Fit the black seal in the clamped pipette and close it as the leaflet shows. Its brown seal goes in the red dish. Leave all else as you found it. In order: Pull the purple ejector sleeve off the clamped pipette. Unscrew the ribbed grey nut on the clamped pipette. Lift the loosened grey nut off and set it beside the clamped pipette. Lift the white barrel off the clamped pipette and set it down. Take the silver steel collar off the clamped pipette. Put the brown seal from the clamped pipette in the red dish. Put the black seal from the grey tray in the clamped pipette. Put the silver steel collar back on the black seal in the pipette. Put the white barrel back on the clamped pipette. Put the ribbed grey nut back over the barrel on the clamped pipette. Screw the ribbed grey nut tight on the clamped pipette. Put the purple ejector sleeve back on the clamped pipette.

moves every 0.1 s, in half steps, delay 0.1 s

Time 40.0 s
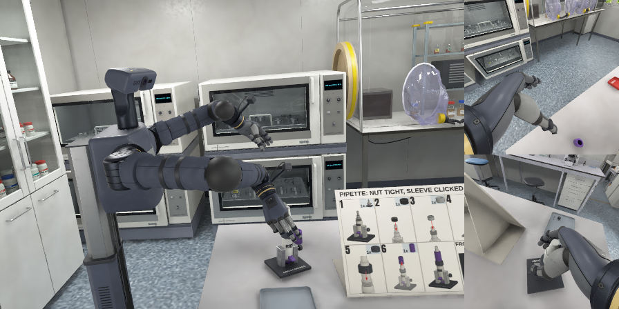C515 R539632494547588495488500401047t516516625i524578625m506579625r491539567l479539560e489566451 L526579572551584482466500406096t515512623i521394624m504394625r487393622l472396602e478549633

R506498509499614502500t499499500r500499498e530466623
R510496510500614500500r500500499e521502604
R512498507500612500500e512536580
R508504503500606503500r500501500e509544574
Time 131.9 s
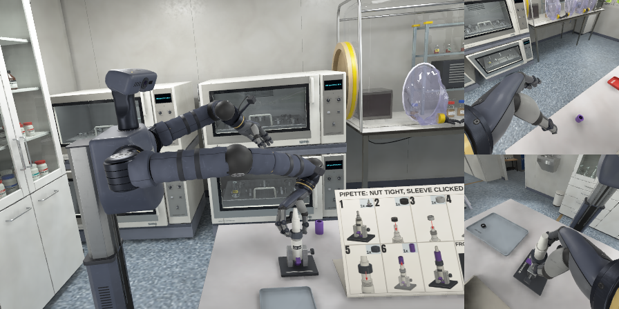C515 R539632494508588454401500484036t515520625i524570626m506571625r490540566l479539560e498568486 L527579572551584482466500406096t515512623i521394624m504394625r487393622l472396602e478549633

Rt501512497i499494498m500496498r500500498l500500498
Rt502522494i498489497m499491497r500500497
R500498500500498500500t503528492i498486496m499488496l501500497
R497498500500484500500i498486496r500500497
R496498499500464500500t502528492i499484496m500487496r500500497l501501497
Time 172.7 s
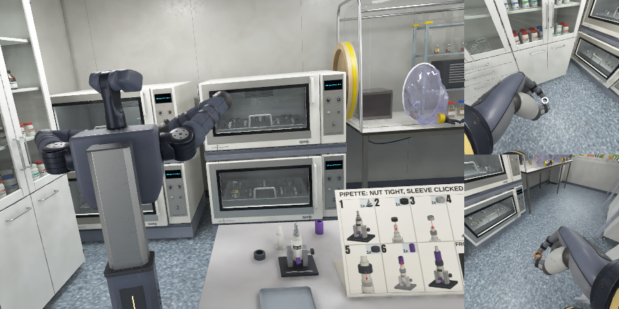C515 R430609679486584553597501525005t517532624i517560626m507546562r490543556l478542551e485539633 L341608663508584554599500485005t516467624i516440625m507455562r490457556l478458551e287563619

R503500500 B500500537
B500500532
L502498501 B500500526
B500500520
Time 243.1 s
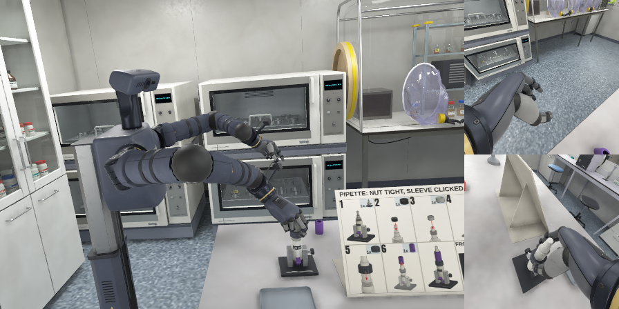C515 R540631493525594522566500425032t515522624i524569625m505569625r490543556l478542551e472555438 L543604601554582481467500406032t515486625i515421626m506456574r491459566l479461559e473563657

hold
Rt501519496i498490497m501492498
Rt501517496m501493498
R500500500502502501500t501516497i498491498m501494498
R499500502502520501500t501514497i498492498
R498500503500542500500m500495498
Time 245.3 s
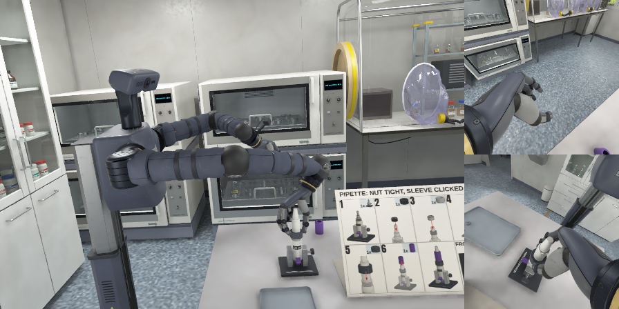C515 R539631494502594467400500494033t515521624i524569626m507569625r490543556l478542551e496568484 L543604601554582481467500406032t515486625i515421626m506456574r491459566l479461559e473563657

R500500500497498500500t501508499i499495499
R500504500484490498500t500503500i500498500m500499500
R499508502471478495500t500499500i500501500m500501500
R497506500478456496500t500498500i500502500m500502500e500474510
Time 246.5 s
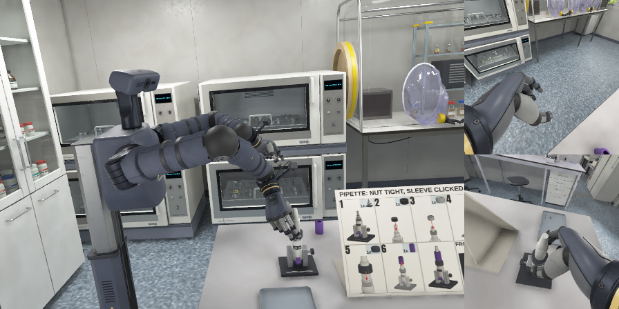C515 R539632494547588500500500400049t515515625i524579626m506579625r490541563l478540557e486551459 L543604601554582481467500406032t515486625i515421626m506456574r491459566l479461559e473563657

R502500491500396500500r500500502e423538366
R503500492500396500500t500501500e407542372
R504498495501396498500r500499501l501500501e397544387
R505498494501400498500r500499501
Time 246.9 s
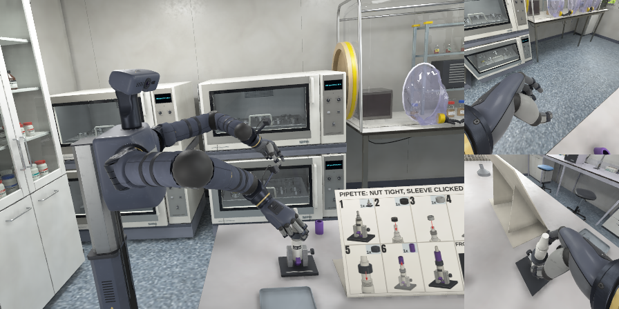C515 R539632494535589530564501423049t515515625i524579626m506579625r490541565l478540558e472557438 L543604600554582481467500406032t515486625i515421626m506456574r491459566l479461559e473563657

R506500495500406500500r500499501l500499501
R506500495501422498500e454510468
R508498496501440498500e476508485
R508498496503464500500e490506493
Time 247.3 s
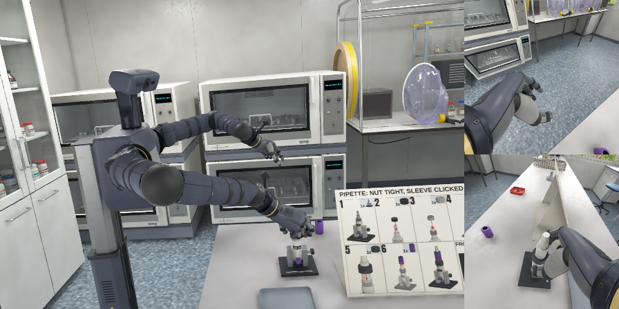C515 R539632494508589546599500483048t515515625i524579626m506579625r490540566l478539560e456561424 L543604601554582481467500406032t515486625i515421626m506456574r491459566l479461559e473563657

Re498502499
Rl501500500
hold
Rt500503500i500496500m500497500
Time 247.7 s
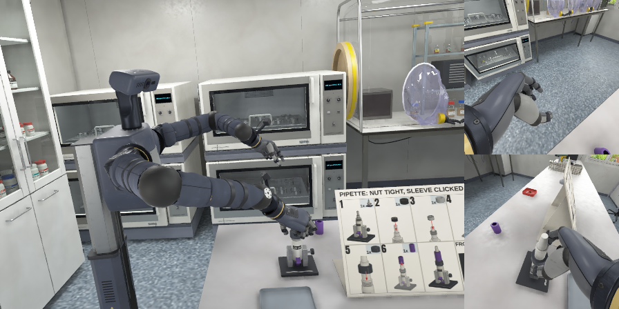C515 R540632493505588547599500489048t515515625i524579626m506579625r490540566l479539560e456561424 L543604601554582481467500406032t515486625i515421626m506456574r491459566l479461559e473563657

Rt500505500i500494500m500495500
Ri500494500m500495500
Rt499505500i500494500m500495500
Rt499504500m500495500
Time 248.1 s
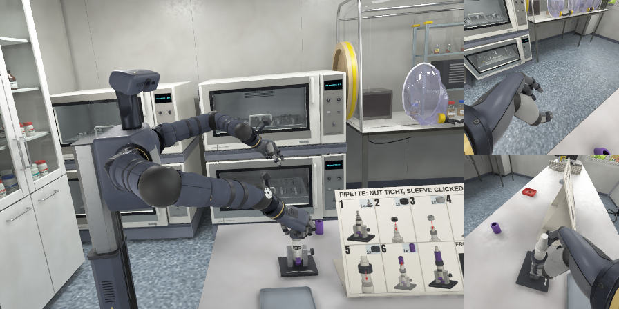C515 R540632493505588547599500489039t516519625i524573626m506574625r490540566l479539560e456561424 L543604601554582481467500406032t515486625i515421626m506456574r491459566l479461559e473563657

Rt500502499i500498499m500499499
Rt501512497i499493498m500495498r500500499l500500499
Rt502523494i498488497m499490497r500500497l500500497
Rt503531490i498485496m499486495l501500497
R497500500500516500500i498485496r500500497
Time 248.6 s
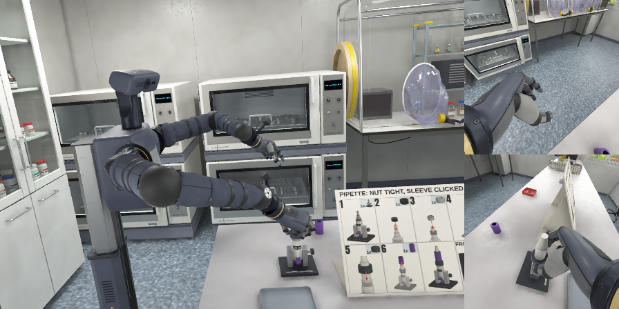C515 R540632493505588547599500489033t515522624i524570625m506570625r490540564l479539558e456561424 L543604601554582481467500406032t515486625i515421626m506456574r491459566l479461559e473563657

R497502500500538500500t503529491i498484496r500500497l501501497
R494502501499562502500t503527492i498485496m500488496e515530506
R493500502499584502500t503524494i498487497m500490497r500500497l500500498
R495502504500596500500t502520495i499489497m500491498r500500497l500500498
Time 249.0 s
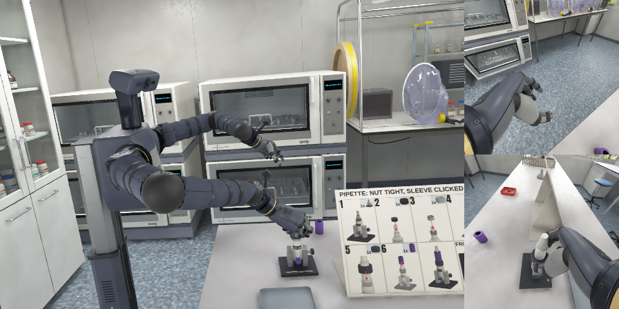C515 R539632493520588542589501455032t515523624i524570625m506570625r490540560l479540555e457565424 L543604601554582481467500406032t515486625i515421626m506456574r491459566l479461559e473563657

R495502506500598500500t502516496i499490498m500493498l500500498e588502572
R497502508500598500500t502514497i499492498m500495499r500501498l500501498e593496586
R498502506499598502500t502512498i499493499e589502598
R500502507499598502500m500496499l500501499
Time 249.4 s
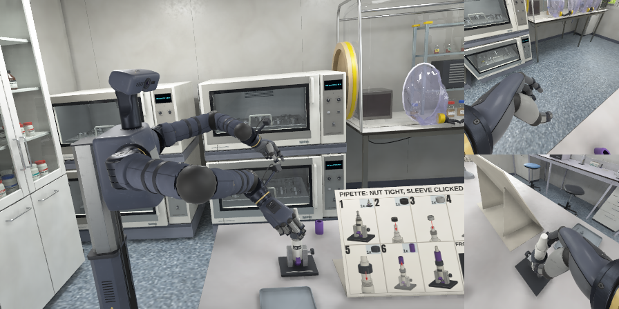C515 R539632493544588518536501407033t514522624i524569625m506570625r491540558l479540552e474567438 L543604601554582481467500406032t515486625i515421626m506456574r491459566l479461559e473563657

R501502508499598502500r499501499l500501499e569496608
R501504508500598503500e558464612
R502502507499598504500e547452616
R505502506498598503500t503512498i499494499r500502499e535468609
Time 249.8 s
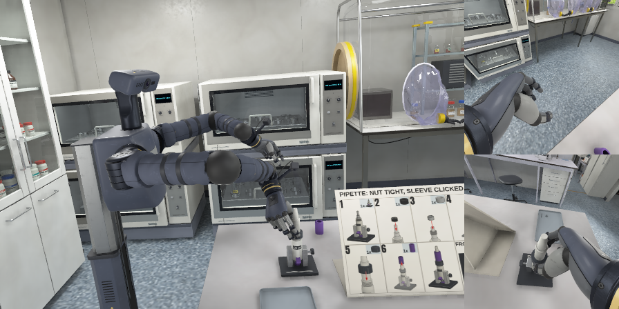C515 R539632494542588479455501411033t514521624i524569626m506570625r490541557l478541551e491562466 L543604601554582481467500406032t515486625i515421626m506456574r491459566l479461559e473563657

R506502505499598502500l500501500e526492598
R508500503502598501500t503511498e518518576
R509502502503596500500i499494498m500496499e513538562
R507502500502582501500e508536556
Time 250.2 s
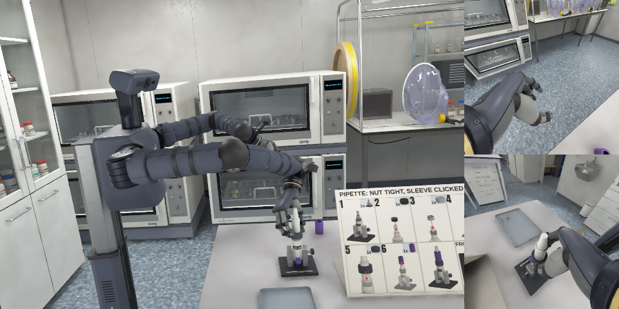C515 R539632494517588456407500464033t514522624i524570626m506570625r490543556l478542551e496565484 L543604601554582481467500406032t515486625i515421626m506456574r491459566l479461559e473563657

R506502499502560501500e505520549
R503502500501534498500t503514497i499492498m500495498
Rt503518496i499490498m500493498
Rt503519496i498489498m500492498
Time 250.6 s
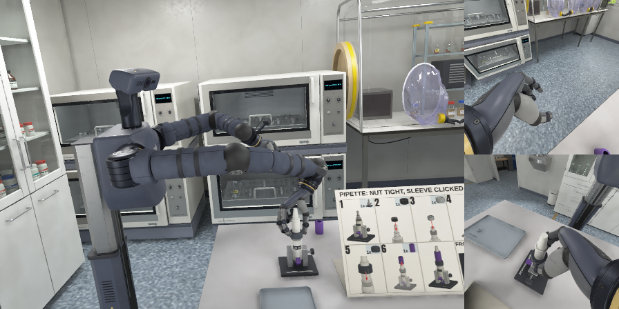C515 R540632494504588453400500492033t515522624i524570625m506570625r490543556l478542551e496568490 L543604601554582481467500406032t515486625i515421626m506456574r491459566l479461559e473563657

Rt503520495
Rt502517496i499491498m500494498
R500502497500494500500t501507499i500496499m500497499
R500502497500484500500t500499500i501500500m500501500
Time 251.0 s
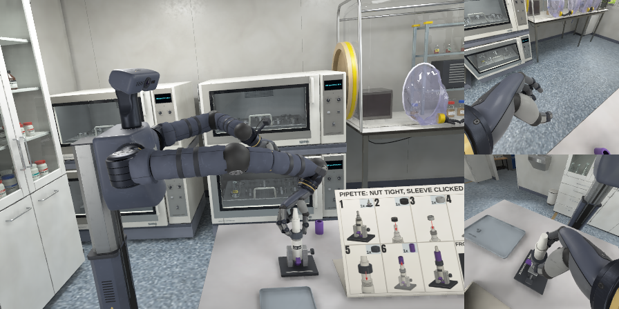C515 R540632494504588453400500492033t515522624i524569626m506570625r490543556l478542551e496568490 L543604601554582481467500406032t515486625i515421626m506456574r491459566l479461559e473563657

R497500498500462500500t500498500i500502500m500502500
R495500496500440500500t500497500i500503500m500503500e495450476
R494500495500420500500t500496500i500504500m500504500
R494498495500404500500t500495500i500507500m500506500r500498504l501498502
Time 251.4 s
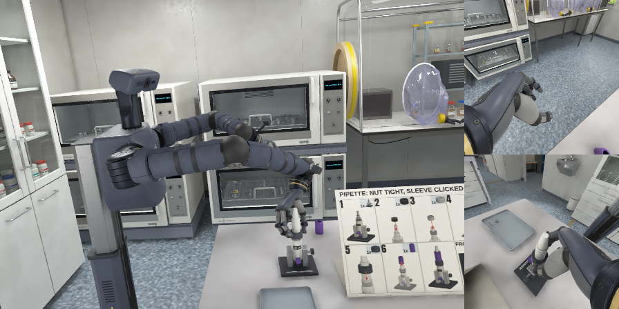C515 R540632494520588457409500458038t515519624i524572626m506573625r490543556l478542551e496561487 L543604601554582481467500406032t515486625i515421626m506456574r491459566l479461559e473563657

R494498495500398500500t500497500r500499503l500499503
R492500494500396500500i499503500r500498507l501498505e474460425
R494502491500396503500l500499503e467492397
R499500492502396501500r500500504e457522375
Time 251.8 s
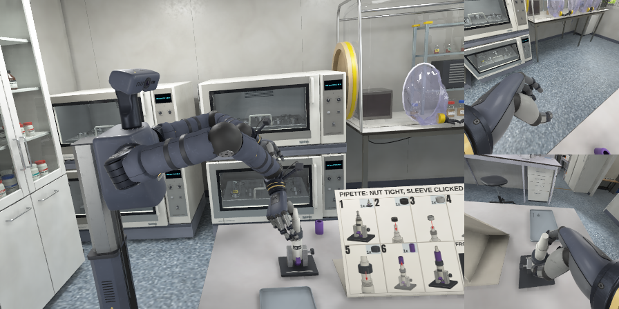C515 R539632494544588484466500406048t515515624i524578626m506578625r490541561l479540555e491549474 L543604601554582481467500406032t515486625i515421626m506456574r491459566l479461559e473563657

R502500491501396498500r500500502l500500502e443536364
R502500491500394497500r500500502e426536366
R502498494500394497500e410534374
R502500494500396500500r500500502l500500502e397544381
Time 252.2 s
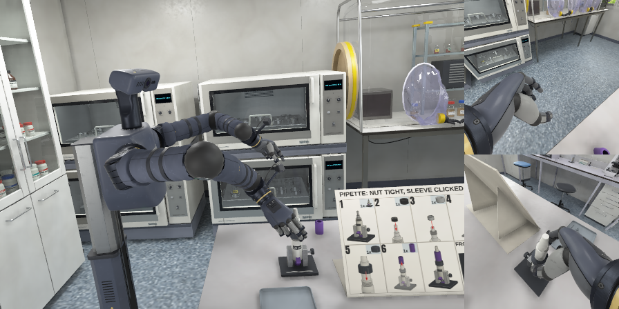C515 R540632493542588521545501411048t515515624i524578626m506578625r490541565l478540557e478555445 L543604600554582481467500406032t515486625i515421626m506456574r491459566l479461559e473563657

R505500494500400500500
R508502493501404498500
R506500495501418498500l501499501
R505498496501436498500e473504482
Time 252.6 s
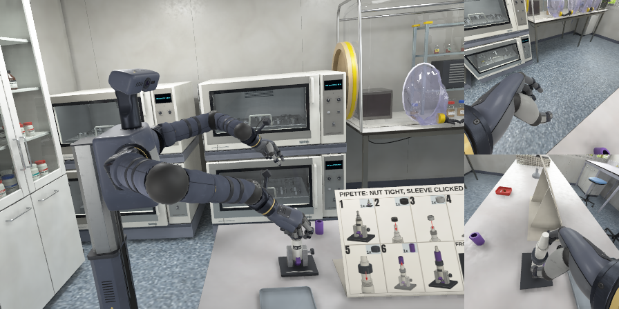C515 R539632493513589545596500471048t515515624i524578626m506578625r490541566l478539559e457560425 L543604600554582481467500406032t515486625i515421626m506456574r491459566l479461559e473563657

R507498498501460498500
R505500496501484498500
hold
R500500500
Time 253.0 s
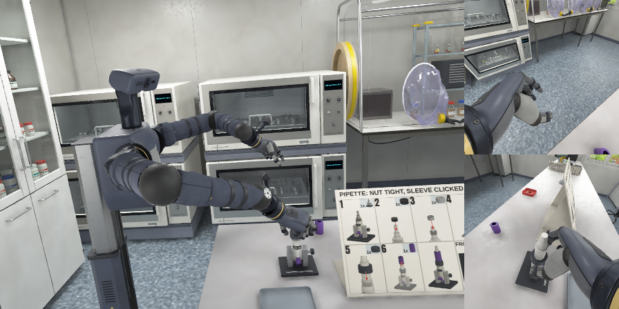C515 R540632493506588547599500489048t515515624i524578626m506578625r490541567l479539560e456561424 L543604601554582481467500406032t515486625i515421626m506456574r491459566l479461559e473563657

Rt500501500i500498499
Rt500505500i500494499m500496500
Ri500495500
Rt500505500i500496500m500496500
Rt500504500i500496500m500496500
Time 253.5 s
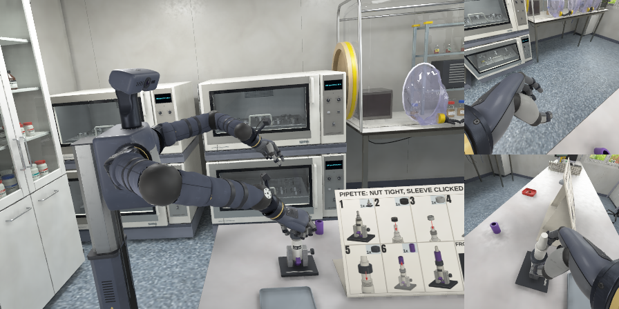C515 R540632493506588547599500489039t515520624i524573625m506575625r490541567l479539560e456561424 L543604601554582481467500406032t515486625i515421626m506456574r491459566l479461559e473563657

Rt500504500m500496500
Rt500499500m500496500
Rt501513497i499495499m500496499r500500498l500500499
Rt502525493i499489498m500491497r500500497l500500497
Rt503532489i498486496m500488495l501500497
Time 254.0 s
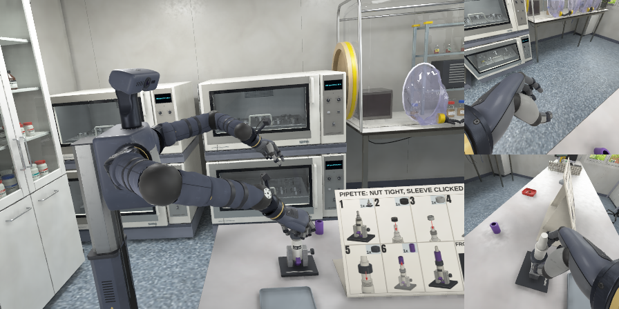C515 R540632493506588547599500489034t515522624i523570625m506571625r490541566l479539559e456561424 L543604601554582481467500406032t515486625i515421626m506456574r491459566l479461559e473563657

Ri499486496m500487495r500500497
R500500500500512500500t502530490i498484496m499486495r500500497l501501497e498512499
R498500499499532502500t502529491i498485496m499487496
R497500500500554503500t502526492i498487497m499488496r500500497l500500498
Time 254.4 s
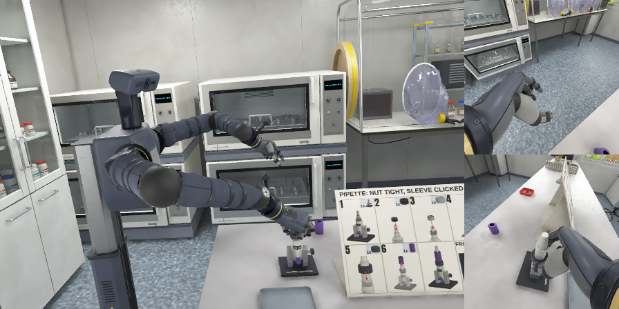C515 R540632493510588546598500478032t515523624i524570625m506571625r490540561l479540555e456563424 L543604601554582481467500406032t515486625i515421626m506456574r491459566l479461559e473564657

R496500502500574500500t502522494i499489497m500490497r500500497l500500498
R496500502500584500500t502517496i499492498m500493498l500500498
R495500504500592500500t501514497i499494499m500495499r500501497l500501498
R496500505500596500500t501513498i499495499
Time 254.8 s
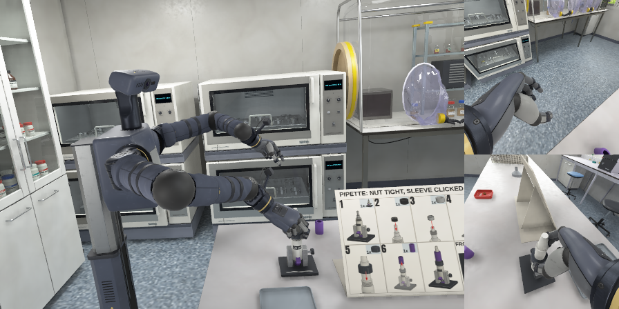C515 R539632493535588532567500426033t515522624i524569625m506571625r490541558l479540553e466566431 L543604601554582481467500406032t515486625i515421626m506456574r491459566l479461559e473563657

R498502506500598500500t501512498m500496499l500501499e590506590
R498502506500598500500t502514498m500495499r499501499l500501499
R498502509499598502500t503514497e572504600
R501502508499598504500r499501499l500501499e564476611
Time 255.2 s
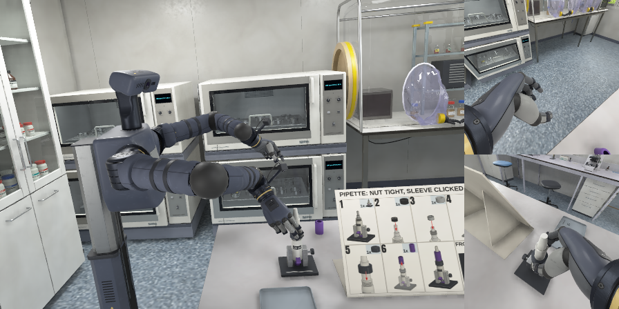C515 R539632494548588505509501400033t514522625i524569625m506571625r490542557l479541551e480568446 L543604601554582481467500406032t515486625i515421626m506456574r491459566l479461559e473564657

R502504507500598503500e553458615
R502502507499598502500r500501499e540460613
R505500506500598503500t503516497i499493499m500494498e529482600
R506500505502598501500t502517496m500493498e520508583
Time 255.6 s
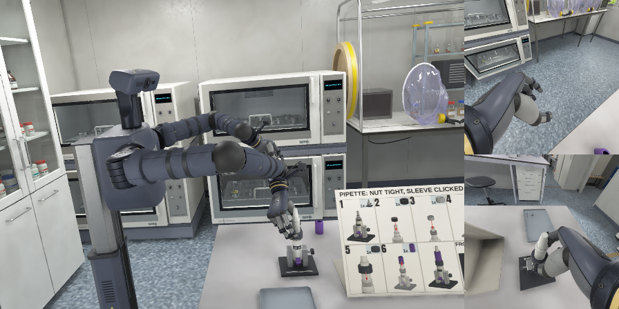C515 R539632494537588471439500421033t515522624i524570625m506571625r490543556l478542551e492561470 L543604601554582481467500406032t515486625i515421626m506456574r491459566l479461559e473563657

R508502503503596500500i499492498e515528569
R507500500501588498500t502515497e512538557
R506502499500568500500e505526549
R503502500500546500500
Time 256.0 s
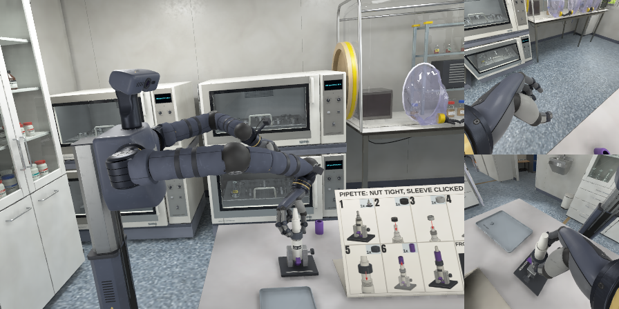C515 R540632494510588454402500479033t515522624i524569625m507571625r490543556l478542551e496566486 L543604601554582481467500406032t515486625i515421626m506456574r491459566l479461559e473563657

R503500500501522498500e503506520
hold
hold
hold
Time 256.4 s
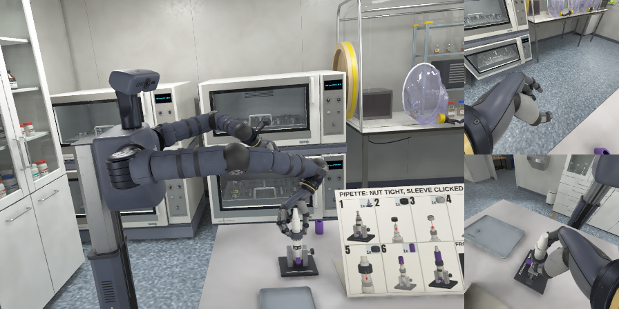C515 R540632494503589454400500493033t516522624i524570625m507571625r490543556l478542551e496568491 L543604601554582481467500406032t515486625i515421626m506456574r491459566l479461559e473563657

Rt502514497i499493499m499494498
Rt501512498i499494499m499495499
R498500499500492500500t501505499i500498499m500498499
R498500499500482500500t500499500i500500499m501500500
R497500498500462500500t500498500i500502500m501502500
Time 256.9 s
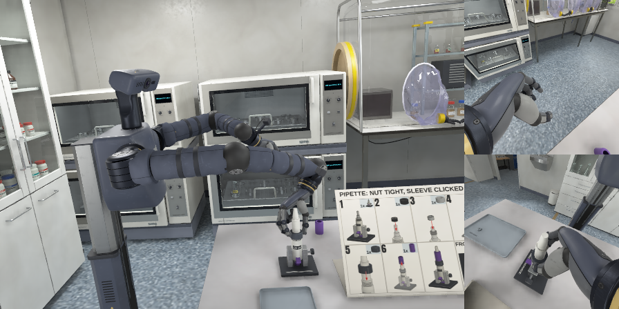C515 R540632494505589454401500489034t516522625i524570625m506571625r490543556l478542551e496567491 L543604601554582481467500406032t515486625i515421626m506456574r491459566l479461559e473563657

R495500496498442499500t499497500i500503500m500503500
R494500495498420499500t499496500i500504500m500504500
R494498495500404500500t499494500i500506500m500506500r500499504l500499503
R494498495500398500500t500496500m500504500
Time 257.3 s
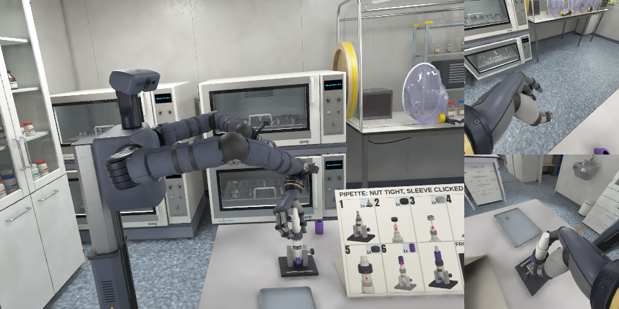C515 R540632494528588462419501442042t515518625i524574625m506575625r490543556l478542551e495558484 L543604601554582481467500406032t515486625i515421626m506456574r491459566l479461559e473563657

R492500494499396502500t500498500r500498507l501498506e473456427
R493500492500396503500l500499503e468488400
R497502490502396501500r500500503e457518375
R500502490501396498500r500500502l500500502e443536364
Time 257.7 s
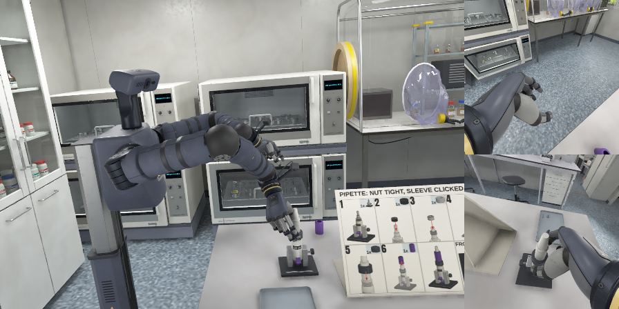C515 R539632493546589498495500400048t515515625i524578625m506578625r490541563l478540556e486551460 L543604601554582481467500406032t515486625i515421626m506456574r491459566l479461559e473563657

R502500491501396498500r500500502e426536366
R502498494501394498500r500500502e410536374
R504498495501394498500r500500502l501500501e399544385
R505500494500400497500l501500501
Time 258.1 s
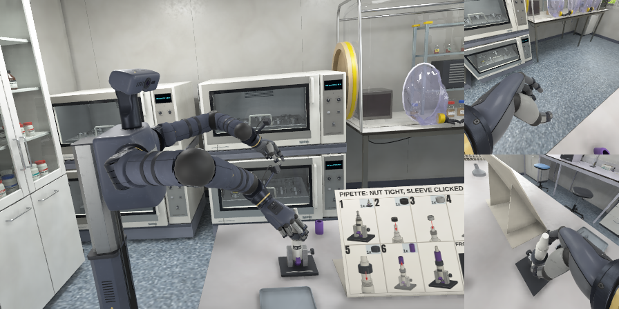C515 R539632494536588529561501421048t515515625i524578625m506578625r490541565l478540558e473557439 L543604600554582481467500406032t515486625i515421626m506456574r491459566l479461559e473563657

R506502492498406499500
R506500495500418500500l500499501e451504465
R508498496503434500500e473504482
R507498498503460500500e491500496
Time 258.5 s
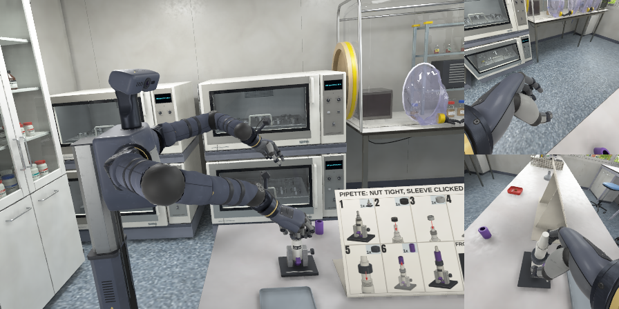C515 R539632493508589546598501482048t515515625i524578625m506578625r490541566l479539559e456561424 L543604601554582481467500406032t515486625i515421626m506456574r491459566l479461559e473563657

R507498498501486498500
hold
hold
Rt500501500i500499500m500499500
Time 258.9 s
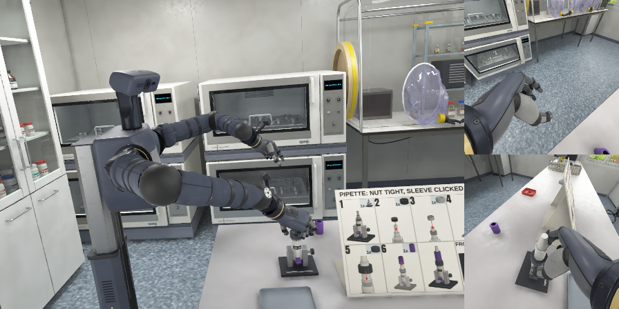C515 R540632493506588547599500488048t515515625i524578625m506578625r490541566l478539559e456561424 L543604601554582481467500406032t515486625i515421626m506456574r491459566l479461559e473564657

R500502500500500500500t500505500i500495500m500495500
hold
R500500500t500505500i500496500m500495500
Rt500505500i500496500m500495500
Rt500501499i499500500m499500500
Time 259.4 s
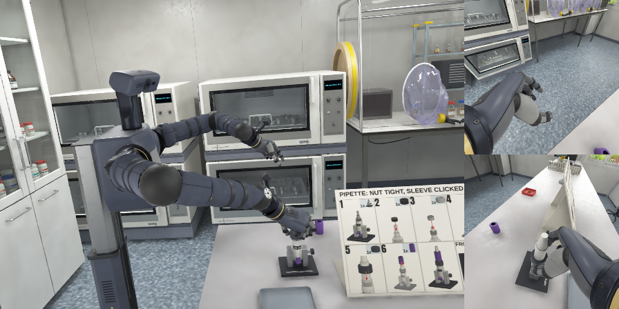C515 R540632493506588547599500488038t515519625i524573625m506573625r490541566l478539559e456561424 L543604601554582481467500406032t515486625i515421626m506456574r491459566l479461559e473564657

Rt500511498i499496500m500497499r500500498l500501499
Rt502524494i499491498m500491497r500500497l501500497
Rt502522495l501501497
R500500500500512500500t502523494i499491498r500500497
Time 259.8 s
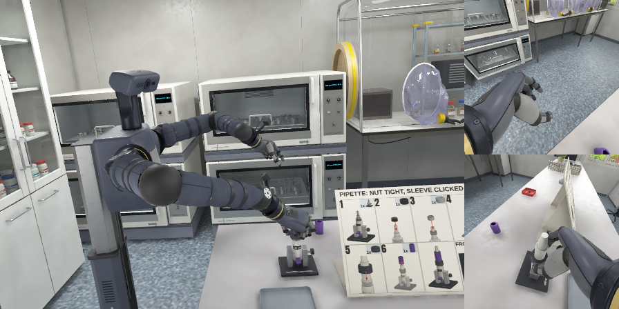C515 R540632493506588547599500488033t515522624i523570625m506570625r490540564l479539558e456561424 L543604601554582481467500406032t515486625i515421626m506456574r491459566l479461559e473564657

R497500500500532500500t502524493i499490498m499491497r500500497l501500498
R496502502500556500500t503528492i499486497m499487496l500500498
R496502502500576500500t503527492r500500497l500500498
R496500502502586501500l500500498
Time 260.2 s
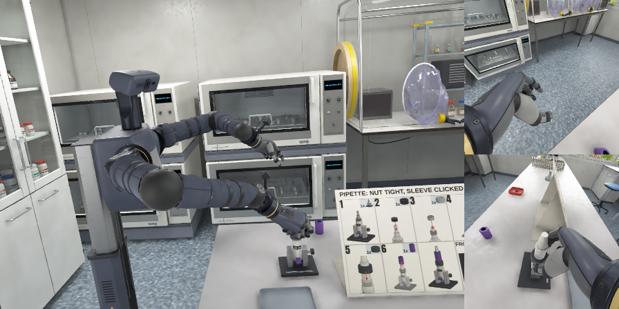C515 R539632493516588544594500465032t515523624i524570625m506570625r490540561l479540555e457564424 L543604601554582481467500406032t515486625i515421626m506456574r491459566l479461559e473564657

R496500505502594501500t503523493i498489497m500490497r500501497l500501498
R498500506500598500500t503519495i498491498m500493498l500501498
R500502507499598502500t503516496i499494498m500495498r500501498l500501498
R500502507499596502500t503514497i499495499m500496499r500501498
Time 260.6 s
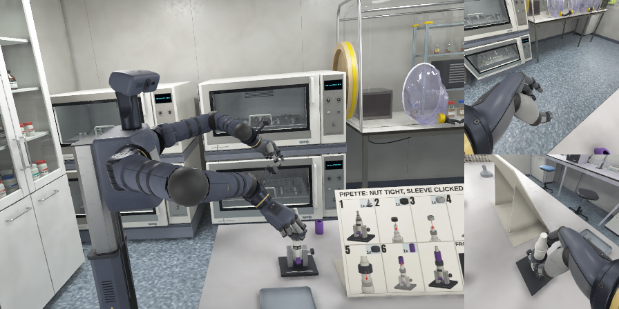C515 R539632493541588525550501413032t514522624i524569625m506569625r490541558l479541553e472567436 L543604601554582481467500406032t515486625i515421626m506456574r491459566l479461559e473564657

R500502507499596502500t503513498i499496499l500501499e573500606
R502502507499598502500t504515497i499494499m500495499r499501499e564468614
R502502507500598503500t504517496m500494498r499501499e551454614
R504502505500598503500e540460613
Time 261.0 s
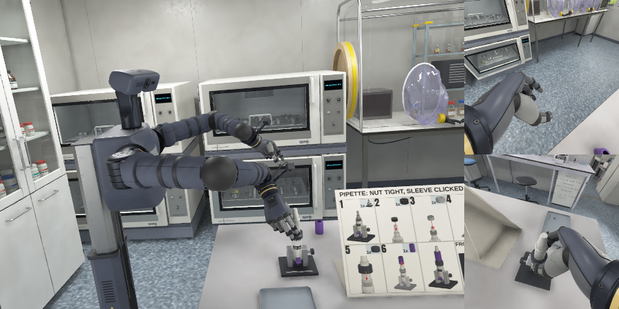C515 R539632494546588487470501404033t514522624i523570625m506570625r490542556l478542551e490563464 L543604601554582481467500406032t515486625i515421626m506456574r491459566l479461559e473563657

R506502505500598503500t504518496i499493498e527486596
R508500503502598501500t503519496i499492498m500493498e522508584
R507500500502598501500t504519496i499491498e517530570
R507500500500588500500t504521495m500492498
